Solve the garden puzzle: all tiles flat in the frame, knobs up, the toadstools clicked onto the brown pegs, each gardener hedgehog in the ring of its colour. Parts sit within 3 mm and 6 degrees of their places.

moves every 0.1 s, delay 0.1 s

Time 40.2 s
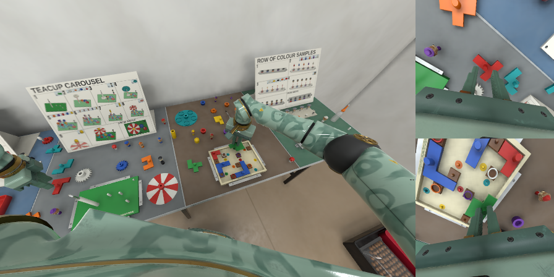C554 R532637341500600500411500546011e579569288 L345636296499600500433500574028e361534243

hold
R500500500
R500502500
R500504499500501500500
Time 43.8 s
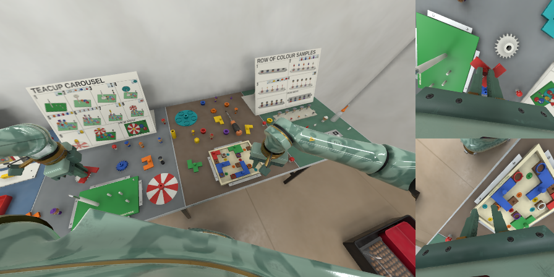C554 R551631306500600501403499526028e611566270 L385628303499600500459499591011e362533245

R528501448499491500500 L563500510500513500500
R525500454499492499500 L562500510500513500500
R521500461499493499500 L562500510500513499500
R517501470499495500500 L562500510500514499500
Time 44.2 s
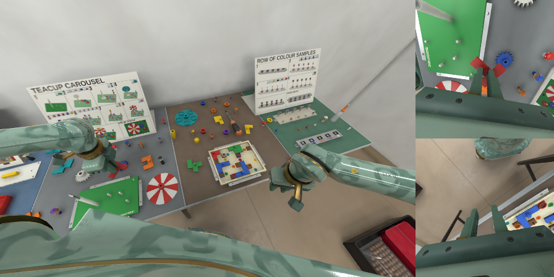C553 R564631283500600501401500512028e626562250 L416628308500600500481500598011e365544265

R513501477499496500500 L562500510500514500500e524522551
R508500486 L562499511500513500500e530519553
R503500494499499500500 L561499511500513499500e537518551
L561500509500513499500
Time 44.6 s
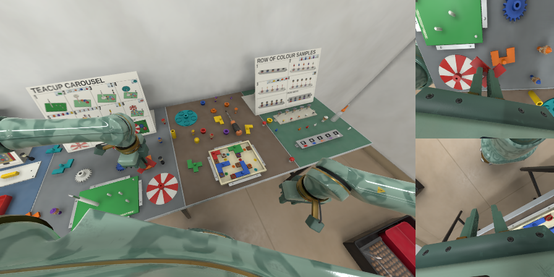C553 R567631277500600501400500508028e629560243 L440627311500600500498500600011e374551282

L562500510500513499500
L562500509500513500500
L563499510501513500500
L562499510501513499500
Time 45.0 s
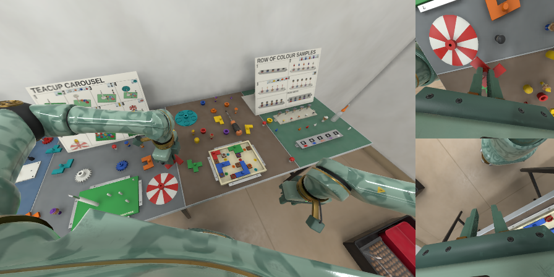C554 R567631277500600500400500508028e629560243 L467628315499600499518501598011e394558302

L561499509500513499500
L562499509500514499500
L562500510501514499500
L562500510501513499500
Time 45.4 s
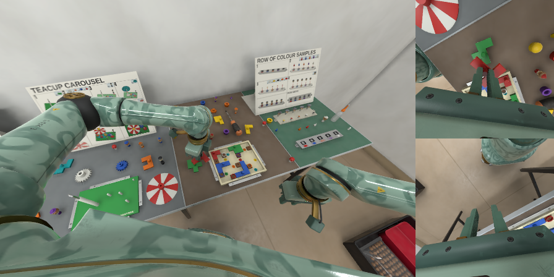C554 R567631277500600500400500508028e629560243 L494627320499600499538501592011e420561313

L562499510500513499500
L561499510501513499500
L559500509501512499500
L553504508501511499500
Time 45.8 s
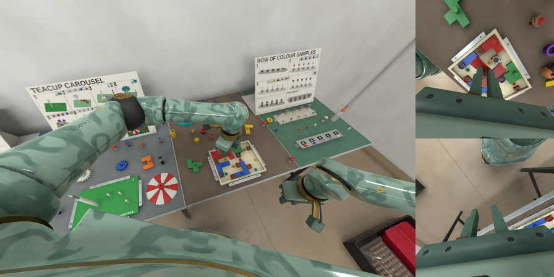C554 R567631277500600500400500508028e629560243 L521627324499600499556501583011e447562315

L544509507501510499500
L529515505501507498500
L513518504501504499500
L503515502
